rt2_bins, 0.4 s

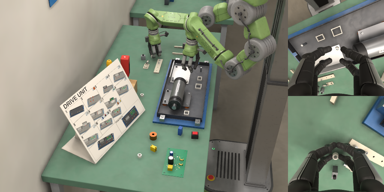R 555 -233 22, -6 -3 -100, -50 87 0, 0, tips 19 -5 146, 18 8 146, -18 13 146, -18 -16 146. L 322 23 119, 0 0 -100, 38 93 0, 21, tips 18 19 146, 18 -19 146, -18 -18 146, -18 18 146. Base. Camera 201 1750 1246, 17 -78 -61, -98 -20 -2

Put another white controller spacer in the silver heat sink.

0 114 138 164 126 127 120 255 128 128 128 128 128 128 128 128 128 128 128 128 128 128 128 128 128 128 213 128 128 128 128 128 128 128 128 128 128 128 128 128 128 128
